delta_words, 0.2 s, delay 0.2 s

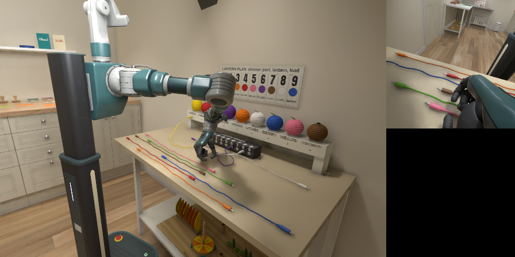R 81 403 834, 28 89 -36, -78 -1 -63, 14, tips 17 26 107, 17 67 108, 6 44 74, -10 40 66, -21 39 59. Base. Camera 442, 1 29 96, 100 -2 0

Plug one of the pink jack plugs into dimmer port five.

R right 4 down 11 near 13 tipaway 0 close 3t501503498i500498499m500500500r500500499l500500500 B500500500
